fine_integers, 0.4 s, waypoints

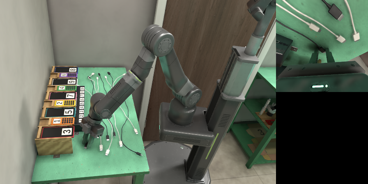R 536 291 16, 21 30 -93, -80 60 1, 25. Camera 335 989 895, -1 -79 -61, -99 -7 11
53561,29137,1624,-12536,25029,2460,2502

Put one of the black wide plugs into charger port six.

53147,29309,1624,-9207,28475,804,2500
